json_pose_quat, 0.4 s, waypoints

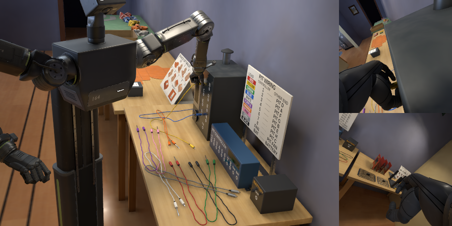R 299 -400 345, 31 14 -94, 85 40 34, 13, tips 14 22 91, 14 58 91, 6 37 62, -9 34 56, -18 33 50. L -1 745 286, 21 25 -95, 90 -42 9, 11, tips 15 -23 91, 14 -56 92, 5 -36 63, -9 -34 56, -18 -33 50. Base. Camera 1138 -816 994, -60 68 -42, 74 67 5
{"right": {"position": [0.299, -0.400, 0.345], "rotation": [0.094, 0.529, 0.831, 0.146], "gripper": 0.013, "thumb": [0.014, 0.022, 0.091], "index": [0.014, 0.058, 0.091], "middle": [0.006, 0.037, 0.062], "ring": [-0.009, 0.034, 0.056], "little": [-0.018, 0.033, 0.050]}, "left": {"position": [-0.001, 0.745, 0.286], "rotation": [0.048, -0.829, -0.535, -0.155], "gripper": 0.011, "thumb": [0.015, -0.023, 0.091], "index": [0.014, -0.056, 0.092], "middle": [0.005, -0.036, 0.063], "ring": [-0.009, -0.034, 0.056], "little": [-0.018, -0.033, 0.050]}, "base": [0.000, 0.000, 0.000]}

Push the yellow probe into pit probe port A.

{"right": {"position": [0.300, -0.400, 0.345], "index": [0.014, 0.057, 0.091], "little": [-0.018, 0.033, 0.049]}, "left": {"position": [-0.012, 0.726, 0.290], "rotation": [0.048, -0.829, -0.535, -0.156], "gripper": 0.013, "thumb": [0.015, -0.021, 0.091], "index": [0.014, -0.057, 0.092], "middle": [0.005, -0.036, 0.062], "ring": [-0.009, -0.034, 0.055]}, "base": [0.000, 0.000, -0.001]}
